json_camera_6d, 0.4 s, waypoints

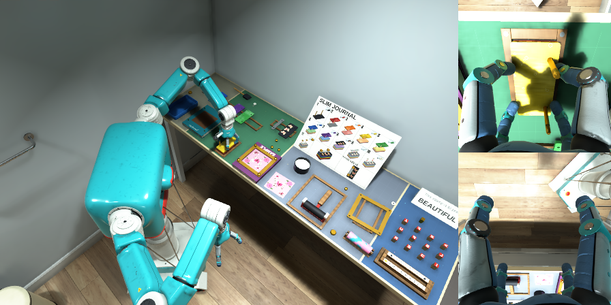R -36 308 970, 1 64 77, -4 -77 64, 126, tips 0 -73 123, 72 0 123, 0 72 123, -72 0 123. L -10 -54 1542, 0 63 78, -100 3 -3, 70, tips 0 41 123, 42 0 123, 0 -43 123, -42 0 123. Base. Camera 1194, -1 -63 -77
{"right": {"position": [-0.036, 0.308, 0.970], "rotation": [-0.999, 0.041, -0.015, -0.041, -0.771, 0.636], "gripper": 0.126, "thumb": [0.000, -0.073, 0.123], "index": [0.072, 0.000, 0.123], "middle": [0.000, 0.072, 0.123], "ring": [-0.072, 0.000, 0.123]}, "left": {"position": [-0.010, -0.054, 1.542], "rotation": [0.043, 0.775, -0.630, -0.999, 0.034, -0.027], "gripper": 0.070, "thumb": [0.000, 0.041, 0.123], "index": [0.042, 0.000, 0.123], "middle": [0.000, -0.043, 0.123], "ring": [-0.042, 0.000, 0.123]}, "base": [0.000, 0.000, 0.000]}

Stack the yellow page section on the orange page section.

{"right": {"position": [-0.036, 0.308, 0.970], "rotation": [-0.999, 0.041, -0.015, -0.041, -0.771, 0.636], "gripper": 0.126, "thumb": [0.000, -0.073, 0.123], "index": [0.072, 0.000, 0.123], "middle": [0.000, 0.072, 0.123], "ring": [-0.072, 0.000, 0.123]}, "left": {"position": [-0.009, -0.055, 1.542], "rotation": [0.043, 0.776, -0.630, -0.999, 0.034, -0.027], "gripper": 0.079, "thumb": [0.000, 0.052, 0.123], "index": [0.051, 0.000, 0.123], "middle": [0.000, -0.052, 0.123], "ring": [-0.051, 0.000, 0.123]}, "base": [0.000, 0.000, 0.000]}
